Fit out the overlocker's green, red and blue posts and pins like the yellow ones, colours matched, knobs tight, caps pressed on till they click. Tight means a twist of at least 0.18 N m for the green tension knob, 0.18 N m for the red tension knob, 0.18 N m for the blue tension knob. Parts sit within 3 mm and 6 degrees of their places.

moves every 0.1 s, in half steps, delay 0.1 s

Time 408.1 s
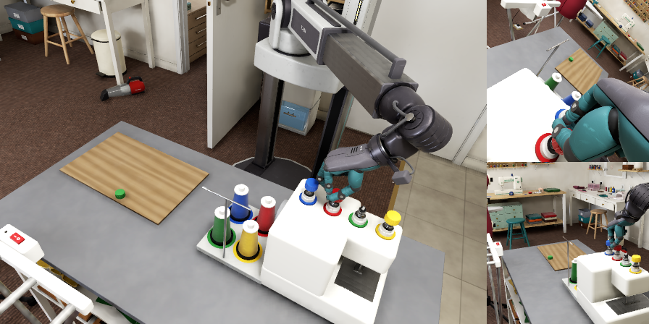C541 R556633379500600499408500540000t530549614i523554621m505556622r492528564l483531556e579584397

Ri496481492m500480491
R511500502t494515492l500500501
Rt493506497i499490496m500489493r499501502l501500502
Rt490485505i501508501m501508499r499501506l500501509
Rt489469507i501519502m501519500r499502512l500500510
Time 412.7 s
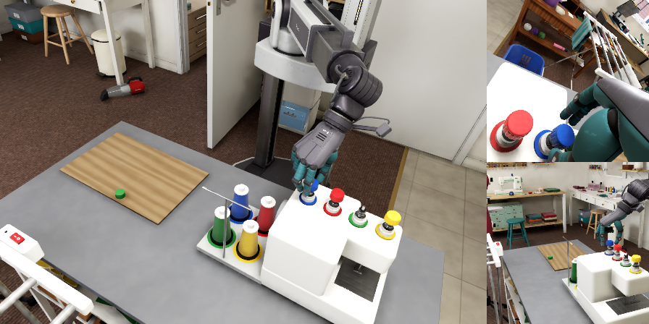C541 R545633386500600500424500435038t515519622i524571623m507573623r491531578l482533570e562584432

Rt500504500i500493500m500495500
Rt500505500i500493500m500495500
Rt500505500i500493499m500495500
Rt500501500i500494499m500495500
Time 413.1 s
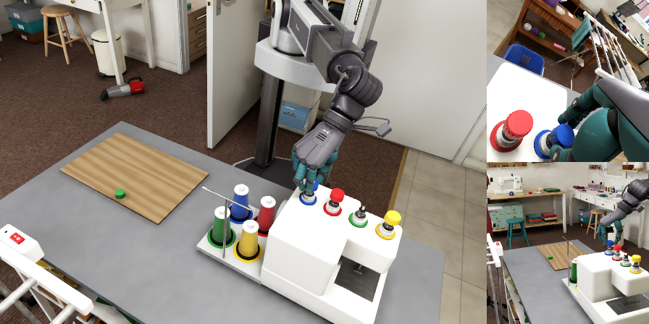C541 R545633386500600500424500435026t515523622i524563623m507566623r491531578l482533570e562584432

Ri500495499m500495500
Ri500501500m500495500
Rm500495500
Rt501509498i499496499m499498499r500500499
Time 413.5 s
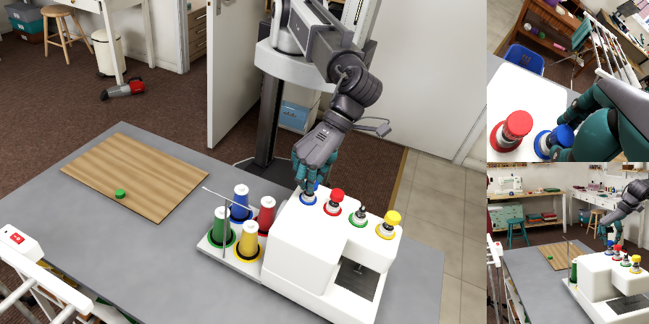C541 R545633386500600500424500435025t515522622i524562623m507562623r491531578l482533570e562584432

Rt502520494i498490497m499493496r500499496l501499498
Rt502520494m499492496l502499496
R496500501500506498500t502521493i498490497m499490495r500499496
R496498501500522498500t502522493i498489497r500499496l502500496
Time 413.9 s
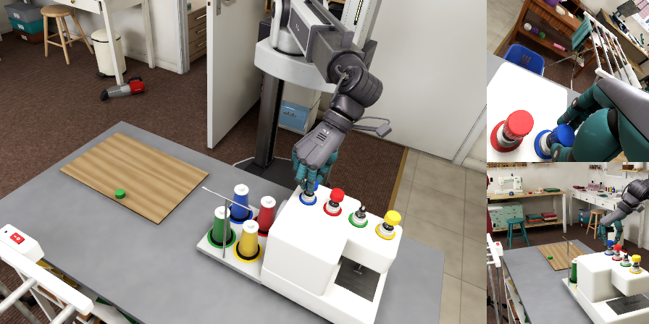C541 R545633386500600500423500436021t515525622i524560622m506562623r492530575l483532566e562584432

R496498501500538500500m500489495r500499496l501499496
R494498503500552500500t503525491i498488496m500488494r500499496l501499496
R494500503500554500500t505528489i498487496m499486493r500499496l501499496
R495500505502548500500t508530488i498487496m498484493r500499496l501500496
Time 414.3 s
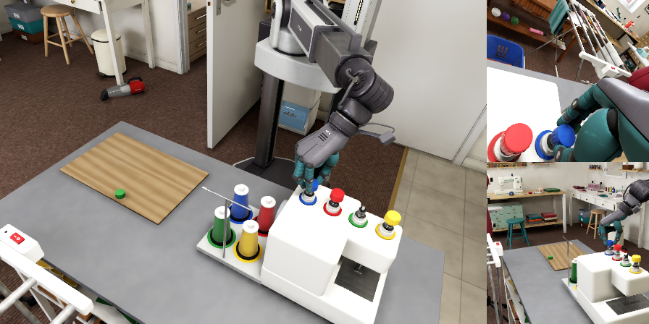C541 R545633386500600499407500464020t510526621i524558622m507563623r492529571l483530561e567584425

R495498505502534500500r500499496
Rt512529489m500483492r500499496l500500498
Ri496487496r500500496l500500498
hold
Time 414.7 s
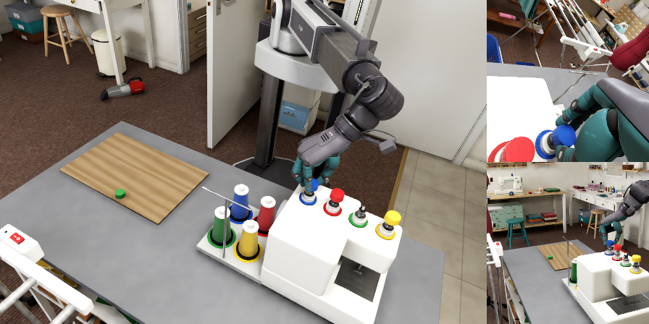C541 R545633386500600499402500478019t509526621i525558622m507562623r492528566l483531557e568584421

Rt513529488r500500497
R496498503500510500500
R494498503500522500500t514530488r500501498
R494500503502532500500
R495500505502534500500t516530487i495487495r500501498
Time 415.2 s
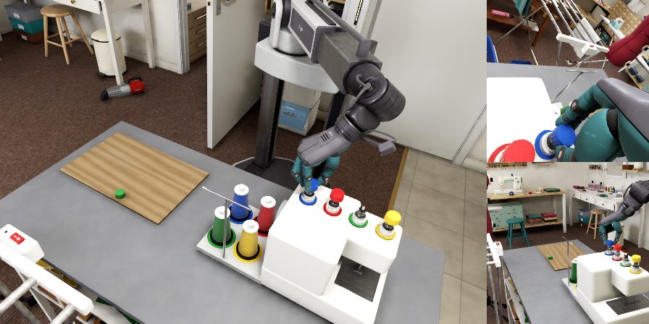C541 R544633386500600499401500488018t508526621i525557622m507562623r492528565l483531556e569584418

R495498505500528500500
R495498505500516500500t519530487
hold
hold
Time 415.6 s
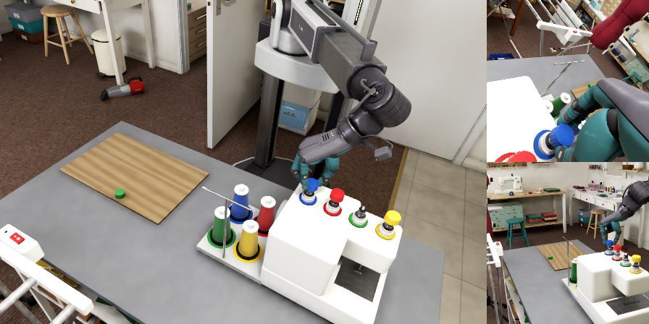C541 R544633387500600499400500503019t510526621i523560622m508560622r492529564l483531556e569584415

hold
R498500498500516498500t518531487i497483495m498486494
R496500501500530498500
R496500499502536500500
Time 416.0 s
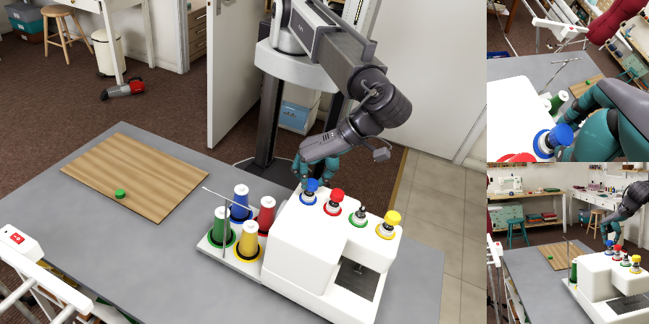C541 R544633387500600499401500513019t510526622i523560622m508560622r492529564l483531556e569584413

R498500498502534500500t519532486
R498500498500522500500
hold
hold
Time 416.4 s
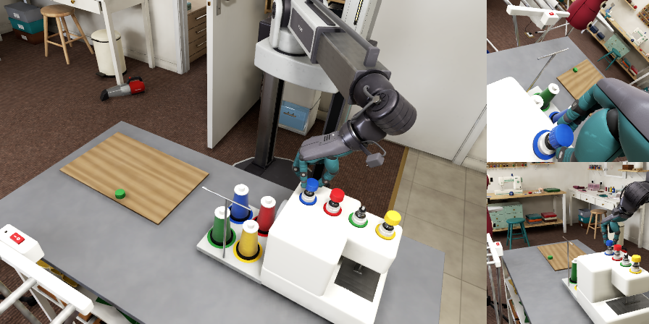C541 R544633387500600500404500527019t508526621i523559622m508560622r492529564l483531556e569584409

Rt514525492i498488496m498489495
Rt506509498i499496499m499496498r500500499
Rt501500500i500501500m500501500r500500501
Rt501499500r499500500
Rt502499500i500501500m500501500r500500499
Rt502499500i500501500r500500499
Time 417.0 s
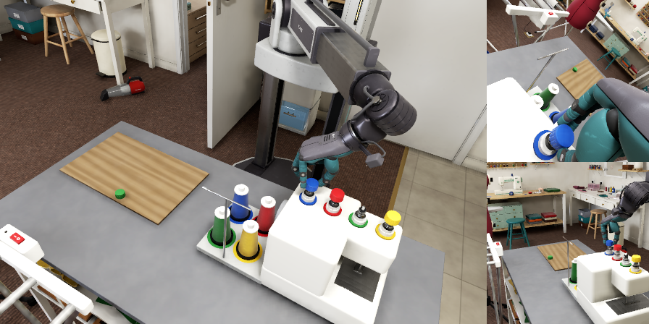C541 R544633387500600500404500528022t505524621i523561623m508562623r492529565l483531557e569584408

Rt503497500i500503501m500503500
R498496500t505496500i500509500m500507500r500500503l500500502
R498476500t508494500i500515500m500511500r499501507l500500508
R495458505t506494500i500514500m499511500r499501505l500500507
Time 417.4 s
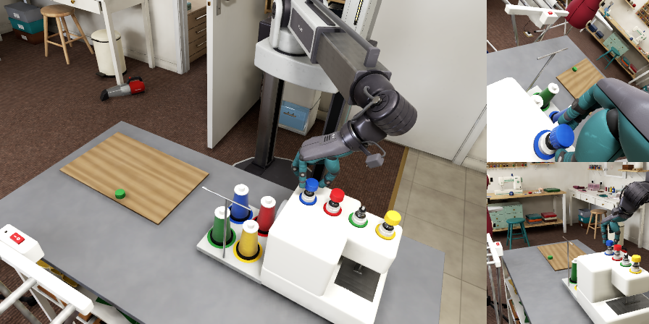C541 R544633387500600500404500528029t508521621i523565623m508565623r493529565l483531557e569584408

R479462528500490498500i501510499m499509500l499501509
R461476552500478498500t501499501i501503499r500501503
R436494564500470500500r500501503l500501505
R417510560500468502500i500499500r500501503l500502505
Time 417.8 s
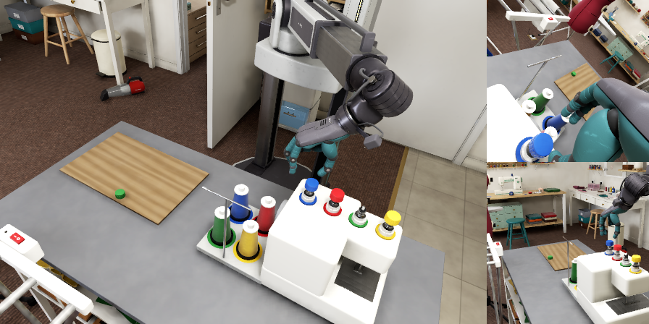C541 R539626394501600500402501518047t514516622i524579623m507578623r492530573l482531567e563578421

R405524550500466502500t501501500r499501503l501501502
R400532540500466500500l500501502
R398536533500466500500r500500502
R399540526500466502500
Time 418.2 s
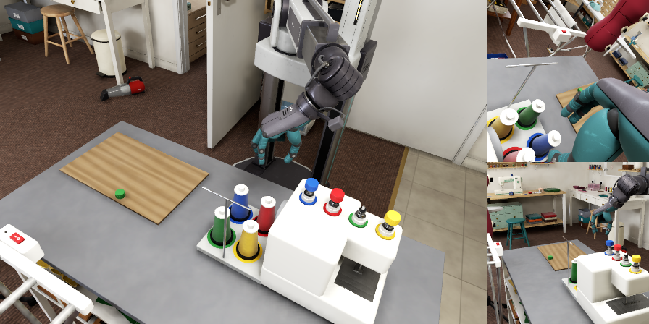C541 R519631405501600500400501493046t515517622i524578623m507578623r491531577l481532570e545583437

R401542524498466502500r500500501
R398544522498466500500
R398546518498466500500l501500501
R397548517500464502500
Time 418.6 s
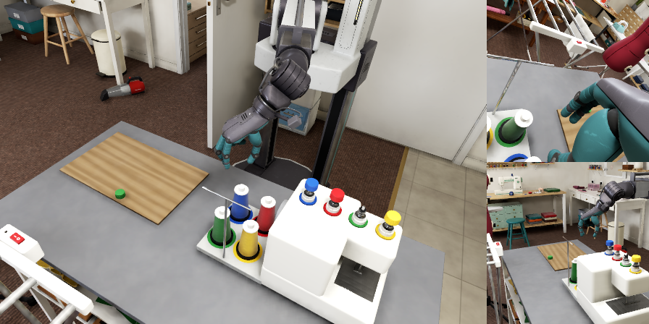C541 R498640410501600500405501468046t515517622i524578623m507578623r491531578l481532570e526591447

R399546516500464502500
R399546516498466500500
R399548516498466500500
R400548518498466500500
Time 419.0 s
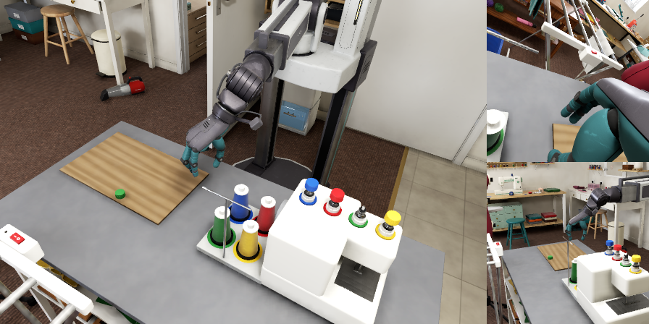C541 R478650413501600500416501445046t515517622i524578623m507578623r491532578l482532571e506599455

R400548518498468502500
R402548518500468502500
R406548517500468500500
R408546519500468500500
